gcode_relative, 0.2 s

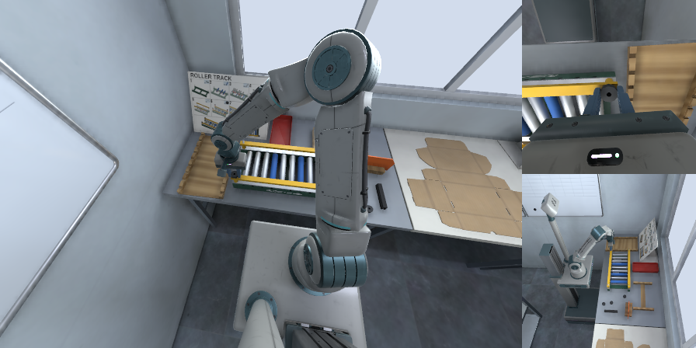R 352 322 112, 0 0 -100, -5 100 0, 29. Base. Camera -9 160 731, 52 7 -85, 14 -99 0

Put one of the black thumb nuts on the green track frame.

G91 G1 X0.0 Y0.0 Z0.0 A0.0 B0.0 C-10.5 S0.0
